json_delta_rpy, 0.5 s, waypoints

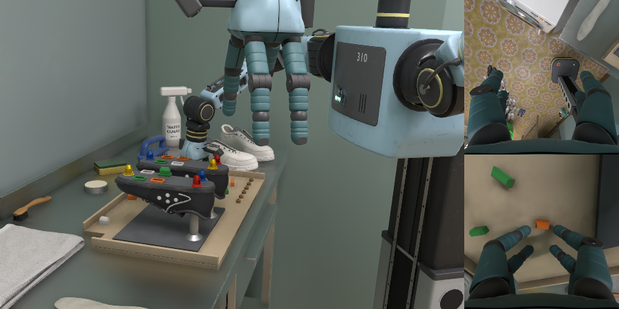R 376 -425 942, 7 -6 -100, 69 72 0, 33, tips 18 -24 131, 19 25 131, -19 21 131, -19 -21 131. L 430 387 1312, 0 0 -100, 0 -100 0, 112, tips 19 66 131, 19 -66 131, -19 -66 131, -19 66 131. Base. Camera 574 853 1413, -23 -93 -28, -97 23 3

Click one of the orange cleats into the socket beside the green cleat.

{"right": {"position": {"x": 3.2, "y": 15.2, "z": 10.0}, "rotation": {"roll": -6.8, "pitch": -6.7, "yaw": 53.0}, "grip": 0.27, "thumb": {"thumb_x": -0.2, "thumb_y": 0.2, "thumb_z": 0.1}, "index": {"index_x": 0.0, "index_y": -1.8, "index_z": 0.0}, "middle": {"middle_x": 0.0, "middle_y": 0.8, "middle_z": 0.0}, "ring": {"ring_x": 0.0, "ring_y": -0.6, "ring_z": 0.0}}, "left": {"position": {"x": 0.6, "y": 0.8, "z": -0.5}, "rotation": {"roll": -0.1, "pitch": 0.0, "yaw": 0.0}}, "base": {"forward": -0.1, "left": -0.1, "turn_left": 0.0}}
